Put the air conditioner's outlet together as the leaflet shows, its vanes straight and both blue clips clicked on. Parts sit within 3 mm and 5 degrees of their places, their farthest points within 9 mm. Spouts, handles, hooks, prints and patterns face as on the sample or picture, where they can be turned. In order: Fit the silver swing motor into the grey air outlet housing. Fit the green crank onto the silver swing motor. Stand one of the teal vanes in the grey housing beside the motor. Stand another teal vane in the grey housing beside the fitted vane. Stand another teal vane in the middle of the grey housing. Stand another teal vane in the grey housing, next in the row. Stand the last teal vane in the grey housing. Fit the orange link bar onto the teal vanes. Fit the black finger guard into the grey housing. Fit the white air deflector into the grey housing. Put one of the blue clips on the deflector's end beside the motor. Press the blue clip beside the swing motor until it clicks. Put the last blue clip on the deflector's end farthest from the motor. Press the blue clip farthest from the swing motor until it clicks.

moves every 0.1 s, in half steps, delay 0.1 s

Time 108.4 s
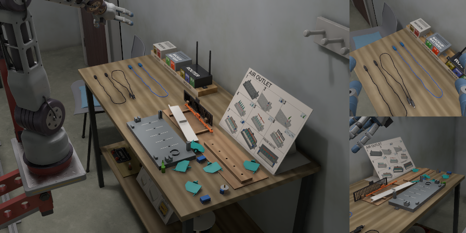C531 R436649694522559578597489481126t518426647i518574647m482574647r482426647e380583566

hold
B500504500
B500514500
B500528500
B500542501
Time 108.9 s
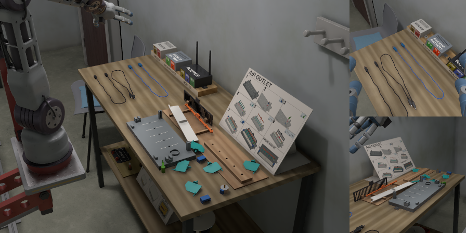C531 R435649696522559578598489481126t518426647i518574647m482574647r482426647e379583568

B499554501
B499562501
B500566501
B500566501
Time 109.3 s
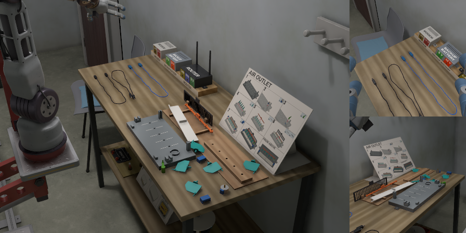C531 R425649717522559578598489481126t518426647i518574647m482574647r482426647e370583586

B499562501
B500555501
B500545501
B500532500
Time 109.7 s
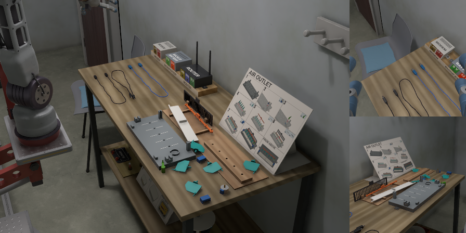C531 R414649739522559578598489481126t518426647i518574647m482574647r482426647e359583609

B500518500
hold
hold
hold
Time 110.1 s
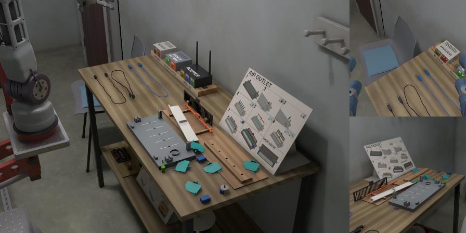C531 R411649745522559578598489481126t518426647i518574647m482574647r482426647e355583617

hold
hold
R510498491498500499500t500502500i500499500m500499500r500501500
R527496479496502498500t500505500i500495500m500495500r500505500
R553498462494506499500t500508500i500492500m500492500r500508500
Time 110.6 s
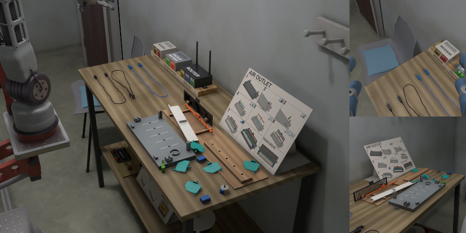C531 R412649744522559577598489481126t518426647i518573647m482573647r482426647e355583617

R577504448494512499500t500510500i500490500m500490500r500510500
R595512437491516500500t500510500i500489500m500489500r500511500
R605516430488518502500t500508500i500489500m500489500r500511500
R608520427488518503500t500506500i500489500m500489500r500511500
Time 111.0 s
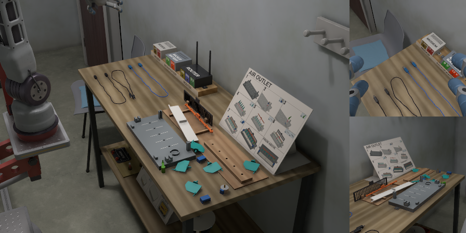C531 R426649735527562573596487475109t518438647i518562647m482562647r482438647e354583617

R606522426489520504500t500505500i500489500m500489500r500511500
R603524423489520504500t500506500i500489500m500489500r500511500
R601526422491520505500t500507500i500489500m500489500r500511500
R599526418491520505500t500508500i500489500m500489500r500511500
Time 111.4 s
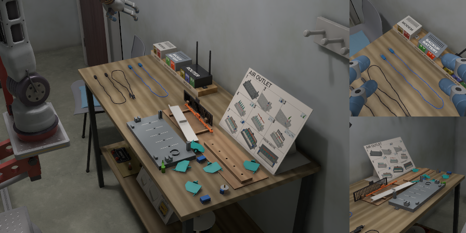C531 R448654720534569564593488464088t518445647i518549647m482549647r482451647e357582622

R597528416491520507500t500508500i500489500m500489500r500511500
R595528412491518507500t500508500i500488500m500488500r500512500
R593530412492518508500t500509500i500489500m500489500r500511500
R587530409493518506500t500508500i500495500m500495500r500505500
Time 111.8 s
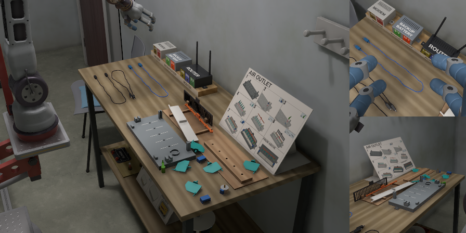C531 R468659703538574556588490453066t518455647i518537647m482537647r482463647e365583627

R586532407495518507500t500509500i500495500m500495500r500505500
R583532405494518508500t500510500
R582534402494516508500t500503499i500493498m500493498r500507498
R578532401495516507500t500512497i500482495m500482495r500518495
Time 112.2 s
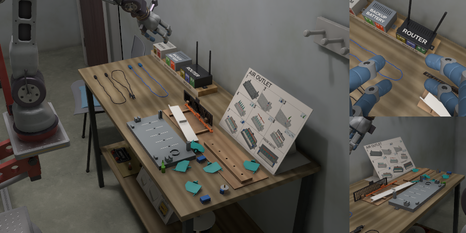C531 R486666684540578548582493443048t518466647i518530647m482530647r482470647e376584629

R575534397497516507500t500502500i500501500m500501500r500499500
R569534395497516507500t500506499i500496499m500496499r500504499
R568536392497514507500t500498501i500510502m500510502r500491502
R564534393498514506500i500506501m500506501r500494501
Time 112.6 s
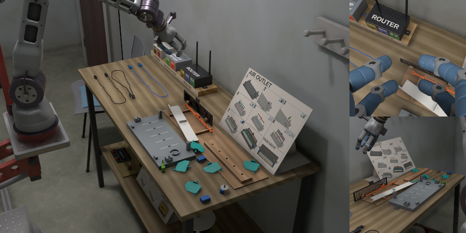C531 R502673664540581542576496435034t518472646i518523646m482523646r482477646e389587627

R562536392498514506500
R558536390498514506500
R557540388498512506500
R552538385499512506500
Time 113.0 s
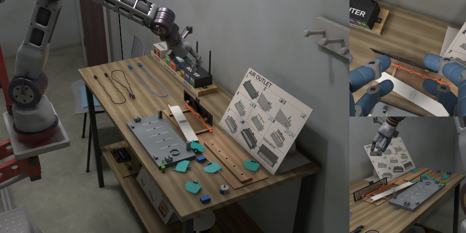C531 R515680642540584537570498428041t518472646i518528646m482528646r482472646e402592622

R550540384500512504500
R546540383500510504500
R542542383498510504500
R536542381498510504500
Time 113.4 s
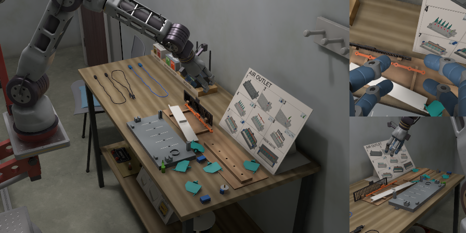C531 R526688618540585534564501423041t518472646i518528646m482528646r482471646e415599613

R534542382499510502500
R531544378499510502500
R528544379499508502500
R524546380499508502500
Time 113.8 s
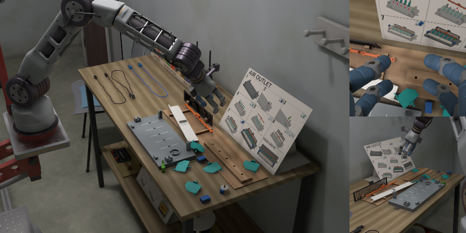C531 R533697594540586531559502419041t518472646i518529646m482529646r482471646e425608602

R522548379500508500500
R518548379500506500500
R516550378500506500500
R511552378498506499500
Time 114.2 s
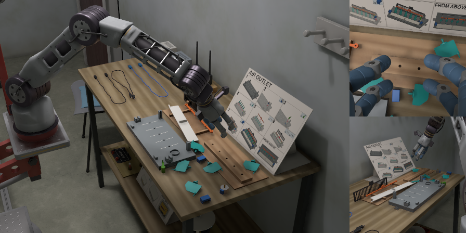C531 R538706569540587530555503417041t518472646i518529646m482529646r482471646e432620589

R508554381
R506552389496502498500
R508550401
R507540429497498497500
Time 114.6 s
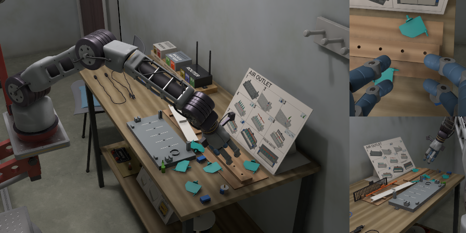C531 R540717545541587528553502415041t518472646i518529646m482529646r482471646e437635575

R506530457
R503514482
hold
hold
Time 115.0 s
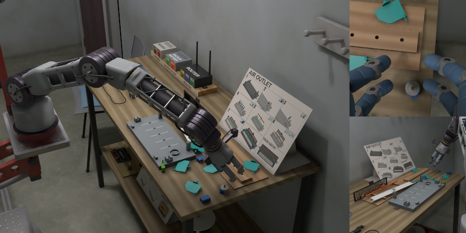C531 R541723535542587527554500416041t518472646i518529646m482529646r482471646e439645569

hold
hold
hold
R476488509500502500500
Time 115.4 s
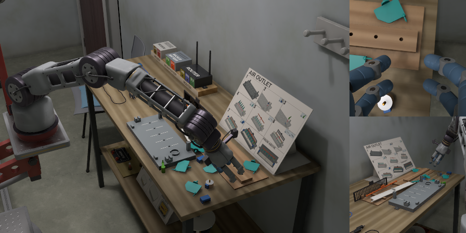C531 R541723535542587527554500416041t518472646i518529646m482529646r482471646e439645569

R453478519499504502500
R436478522500506500500
R440500522
R459504515500502500500
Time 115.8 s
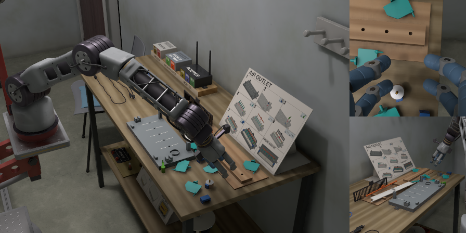C531 R534720537543587526552500414041t518472646i518529646m482529646r482471646e434634572

R484502506499502502500
hold
hold
hold
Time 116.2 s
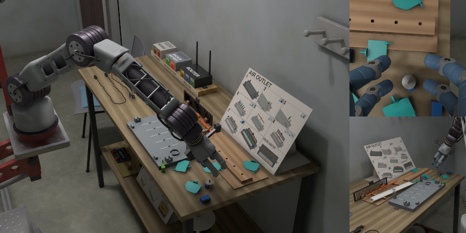C531 R528721539543587525550500414041t518472646i518529646m482529646r482471646e431629573

hold
hold
R503500499
hold
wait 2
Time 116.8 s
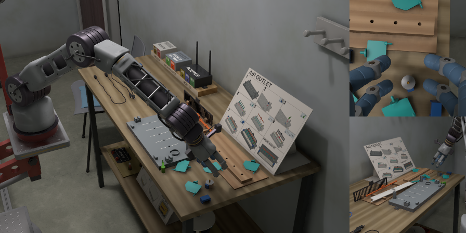C531 R529721539543587525550500414041t518472646i518529646m482529646r482471646e431629573

R500508500
R498520499500498500500
R498538499
R498550499500498500500
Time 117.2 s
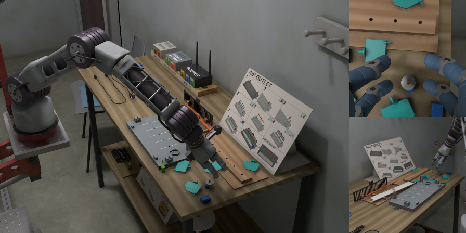C531 R529723539542587525551500414041t518472646i518529646m482529646r482471646e431630573

R499554502
R500548500
R500534500
R500520500
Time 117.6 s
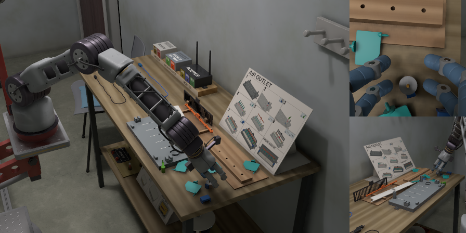C531 R529733539542587526552500414041t518472646i518529646m482529646r482471646e434634571

R500506500
hold
hold
Rt500503500i500497500m500497500r500503500
Rt500506500i500493500m500493500r500507500
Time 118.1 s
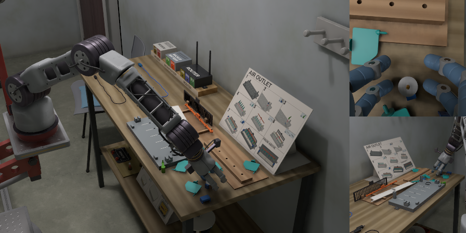C531 R529735539542587526551500414041t518472646i518529646m482529646r482471646e434635571

Rt500509500i500490500m500490500r500510500
Rt500505500i500496500m500496500r500504500
Rt500504499i500493498m500493498r500507498
Rt500510497i500485495m500485495r500515495
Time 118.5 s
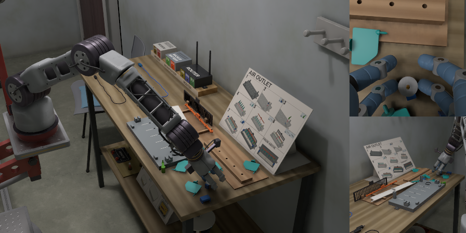C531 R529735539542587526551500414025t518479646i518521646m482521647r482479647e434635571

Rt500515494i500478491m500477491r500523491
Rt500514495i500481492m500478491r500522491
Rt500507497i500489495
Rt500501500i500499500m500483493r500517493
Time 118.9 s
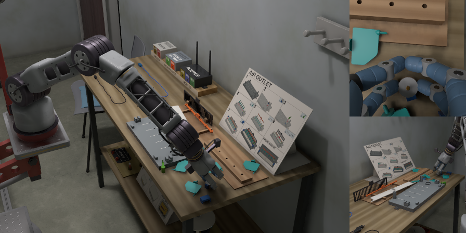C531 R529735539542587526551500414000t518492642i518504640m482519646r482481646e434635571

Rt500493503i500508504m500493498r500507498
Rt500491503i500512505m500497499r500503499
Rt500494502i500508503m500494498r500507498
Rt500504499i500495498m500484495r500516495
Rt500511495i500485493m500478491r500522491
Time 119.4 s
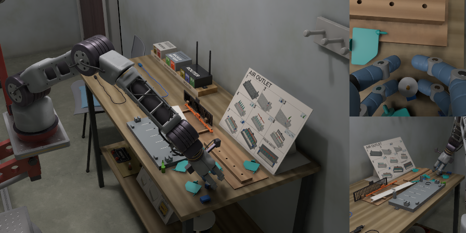C531 R529735539542587526551500414013t518484645i518513644m482519646r482481646e434635571

Rt500510496
Ri500492496
Rt500501500i500499500m500483493r500517493
Rt500494503i500509504m500493498r500507498
Rt500491503i500513505m500497499r500503499
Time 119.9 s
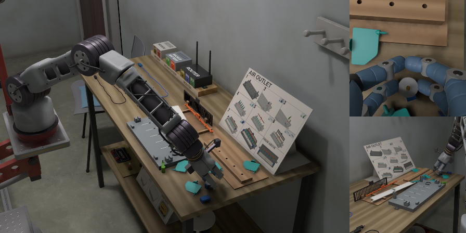C531 R529735539542587526551500414000t518491642i518504641m482519646r482481646e434635571

Rt500492503i500511504
Rt500501499i500499499m500489496r500511496
Rt500510496i500486494m500480492r500520492
Rt500512495i500484493m500478491r500522491
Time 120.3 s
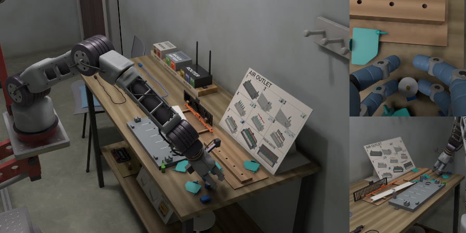C531 R529735539542587526552500414011t518485645i518513644m482519646r482481646e434635571

Rt500508497
Rt500503499i500495498
Rt500497501i500503502m500488496r500512496
Rt500491504i500512505m500497500r500503500
hold
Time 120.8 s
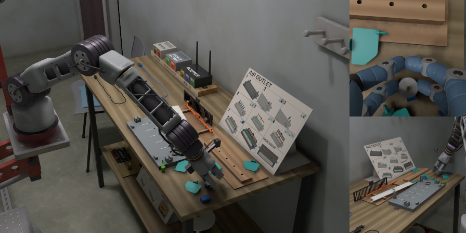C531 R529735539542587526551500414000t518490643i518505641m482519646r482481646e434635571

Rt500499500i500502500m500489496r500511496
Rt500509496i500488495m500480492r500520492
Rt500511495i500484493m500478491r500522491
Ri500489495
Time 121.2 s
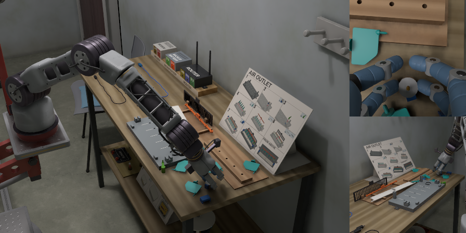C531 R529735539542587526552500414001t518490643i518506642m482519646r482481646e434635571

hold
Rt500497502i500504502m500488496r500512496
Rt500491503i500513504m500497499r500503499
R500498500t500491503i500512504
R500496500t500499500i500502500m500489496r500511496
